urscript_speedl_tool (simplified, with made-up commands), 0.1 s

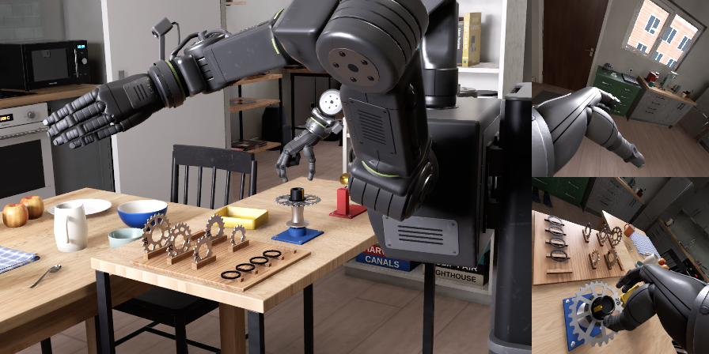R 68 420 1763, 0 100 -1, -100 0 -10, 49, tips 13 9 104, 20 70 105, 5 71 105, -9 34 55, -18 33 50. L -258 143 970, -83 45 33, 37 0 93, 81, tips 13 10 103, 18 -89 104, 3 -89 105, -11 -90 102, -24 -88 86. Base. Camera 567, -1 23 97, 100 3 0

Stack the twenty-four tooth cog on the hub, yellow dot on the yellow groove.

right: speedl(in_tool([0.027, 0.123, -0.012, -0.11, 0.35, 0.26]), a=5)
right: rq_move(122)
right: set_thumb([-0.002, 0.060, 0.000])
right: set_index([0.000, -0.062, 0.000])
right: set_middle([0.000, -0.048, 0.000])
right: set_ring([0.000, 0.000, 0.000])
right: set_little([0.000, 0.000, 0.000])
left: speedl(in_tool([0.000, 0.000, 0.000, 0.00, 0.00, 0.00]), a=5)
left: rq_move(0)
left: set_thumb([0.000, 0.000, 0.000])
left: set_index([0.000, 0.000, 0.000])
left: set_middle([0.000, 0.000, 0.000])
left: set_ring([0.000, 0.000, 0.000])
left: set_little([0.000, 0.000, 0.000])
set_base([0.000, 0.000, 0.00])
